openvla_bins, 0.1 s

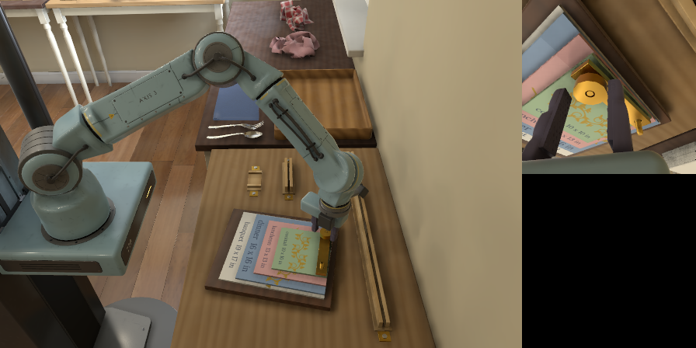R 166 143 975, 4 76 65, 79 37 -49, 39. Base. Camera 819, -4 -76 -65

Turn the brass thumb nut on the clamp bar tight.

128 126 130 127 96 100 138 128 128 128
